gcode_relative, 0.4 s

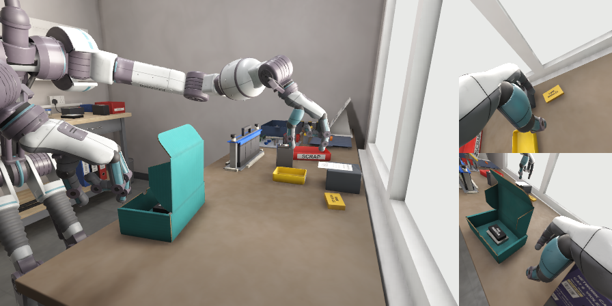R 681 -139 154, -17 19 -97, 75 66 0, 31, tips 21 23 154, 22 93 155, 8 54 93. L 935 406 179, -2 0 -100, -95 -31 2, 46, tips 21 -12 153, 21 -104 155, 9 -54 93. Base. Camera 1136 -409 364, -50 83 -26, 86 52 0

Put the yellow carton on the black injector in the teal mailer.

T1 G91 G1 X0.0 Y0.0 Z0.0 A0.0 B0.0 C0.0 S31.1
T2 G91 G1 X59.1 Y20.9 Z-54.9 A0.0 B-0.1 C0.2 S46.3
